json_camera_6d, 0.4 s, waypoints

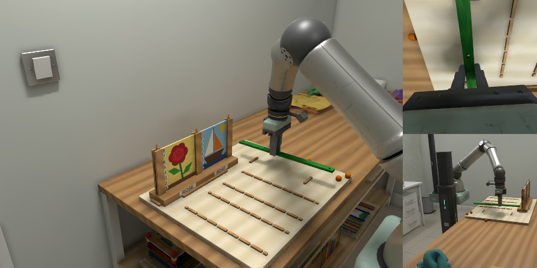R 252 57 1115, 1 92 40, -65 31 -69, 19. Base. Camera 593, -2 -92 -40
{"arm": {"position": [0.252, 0.057, 1.115], "rotation": [0.762, 0.252, -0.596, -0.647, 0.314, -0.695], "gripper": 0.019}, "base": [0.000, 0.000, 0.000]}

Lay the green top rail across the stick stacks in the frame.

{"arm": {"position": [0.251, -0.032, 1.042], "rotation": [0.957, 0.104, -0.272, -0.291, 0.391, -0.873], "gripper": 0.000}, "base": [0.000, 0.000, 0.000]}
